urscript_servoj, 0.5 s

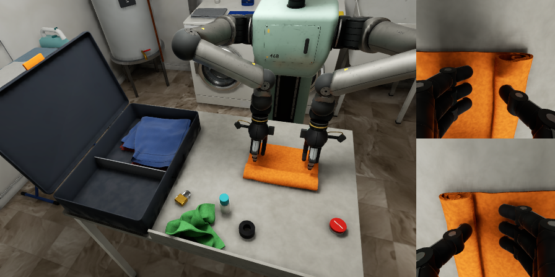R joints 107 16 -117 124 -67 -14 14, 446 -60 58, 27 0 -96, -96 -1 -27, 32, tips 0 -26 145, 23 24 146, 0 24 147, -23 24 146. L joints 108 33 -119 132 -68 -17 5, 440 145 61, 27 0 -96, 96 0 27, 33, tips 0 26 145, 23 -24 146, 0 -24 146, -23 -24 147. Torso joints 685. Base. Camera 1142 62 853, -65 -30 -70, -32 94 -10
servoj([1.8647, 0.2843, -2.0345, 2.1591, -1.1759, -0.2375, 0.2450]) # right
rq_move(191) # right
set_thumb([0.000, -0.026, 0.145]) # right
set_index([0.023, 0.024, 0.146]) # right
set_middle([0.000, 0.024, 0.147]) # right
set_ring([-0.023, 0.024, 0.146]) # right
servoj([1.8776, 0.5692, -2.0728, 2.2973, -1.1811, -0.2955, 0.0889]) # left
rq_move(189) # left
set_thumb([0.000, 0.026, 0.145]) # left
set_index([0.023, -0.024, 0.146]) # left
set_middle([0.000, -0.024, 0.146]) # left
set_ring([-0.023, -0.024, 0.147]) # left
set_torso([0.685])
set_base([0.000, 0.000, 0.0000])

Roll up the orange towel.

servoj([1.8556, 0.3021, -2.0253, 2.0507, -1.1599, -0.1280, 0.1250]) # right
rq_move(170) # right
set_thumb([0.000, -0.031, 0.145]) # right
set_index([0.023, 0.028, 0.146]) # right
set_middle([0.000, 0.029, 0.147]) # right
set_ring([-0.023, 0.029, 0.146]) # right
servoj([1.8730, 0.5721, -2.0568, 2.1852, -1.1710, -0.1751, -0.0173]) # left
rq_move(170) # left
set_thumb([0.000, 0.031, 0.145]) # left
set_index([0.023, -0.029, 0.146]) # left
set_middle([0.000, -0.029, 0.146]) # left
set_ring([-0.023, -0.029, 0.147]) # left
set_base([0.000, 0.000, -0.0001])
